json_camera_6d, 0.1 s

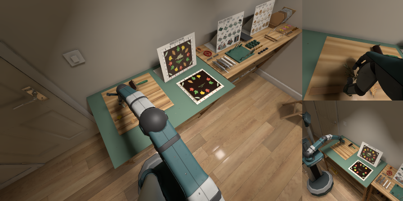R -242 7 857, -27 72 64, -3 -67 74, 18, tips 17 23 106, 17 68 108, 7 44 69. Base. Head 58 60. Camera 788, 0 -50 -87
{"arm": {"position": [-0.242, 0.007, 0.857], "rotation": [-0.963, -0.178, -0.200, -0.029, -0.673, 0.739], "gripper": 0.018, "thumb": [0.017, 0.023, 0.106], "index": [0.017, 0.068, 0.108], "middle": [0.007, 0.044, 0.069]}, "base": [0.000, 0.000, 0.000], "head": [1.012, 1.047]}

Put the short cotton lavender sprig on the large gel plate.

{"arm": {"position": [-0.209, 0.012, 0.849], "rotation": [-0.904, -0.427, -0.009, 0.235, -0.516, 0.824], "gripper": 0.015, "thumb": [0.016, 0.024, 0.106], "index": [0.017, 0.064, 0.107], "middle": [0.007, 0.044, 0.069]}, "base": [0.000, 0.000, 0.000], "head": [1.010, 1.047]}
